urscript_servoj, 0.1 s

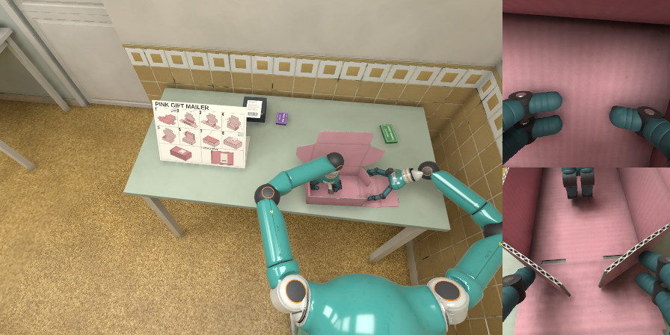R joints 96 77 -61 94 129 -59 31, 564 -140 44, 3 74 -68, 100 -5 -1, 98, tips 0 -58 145, 12 57 147, -12 57 147. L joints 119 45 -77 83 95 -89 -26, 566 51 2, -1 0 -100, 1 100 0, 39, tips 0 29 130, 12 -28 131, -12 -28 130. Torso joints 318. Base. Camera -15 318 1174, 51 5 -86, 4 -100 -3
servoj([1.6688, 1.3460, -1.0578, 1.6446, 2.2482, -1.0328, 0.5484]) # right
rq_move(57) # right
set_thumb([0.000, -0.058, 0.145]) # right
set_index([0.012, 0.057, 0.147]) # right
set_middle([-0.012, 0.057, 0.147]) # right
servoj([2.0817, 0.7831, -1.3374, 1.4464, 1.6498, -1.5605, -0.4573]) # left
rq_move(176) # left
set_thumb([0.000, 0.029, 0.130]) # left
set_index([0.012, -0.028, 0.131]) # left
set_middle([-0.012, -0.028, 0.130]) # left
set_torso([0.318])
set_base([0.000, 0.000, 0.0000])

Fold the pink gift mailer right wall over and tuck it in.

servoj([1.6929, 1.3212, -1.0723, 1.6504, 2.2109, -1.0257, 0.5921]) # right
rq_move(86) # right
set_thumb([0.000, -0.050, 0.146]) # right
set_index([0.012, 0.053, 0.148]) # right
set_middle([-0.012, 0.053, 0.148]) # right
servoj([2.0670, 0.7699, -1.3499, 1.4322, 1.6455, -1.5538, -0.4634]) # left
rq_move(165) # left
set_thumb([0.000, 0.029, 0.131]) # left
set_index([0.012, -0.033, 0.133]) # left
set_middle([-0.012, -0.033, 0.135]) # left
